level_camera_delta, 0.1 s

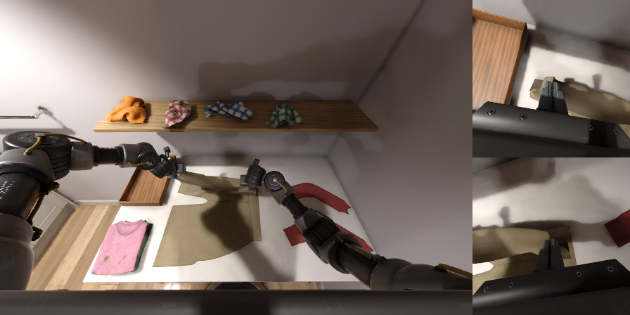R 73 708 451, -1 91 41, 100 1 0, 2. L -292 660 501, 0 84 54, 100 0 0, 4. Base. Head 0 48. Camera 1609, 0 74 67, 100 0 0

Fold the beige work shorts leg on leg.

R500497498502500500498 L500496498501500500496 B500500500 E501500
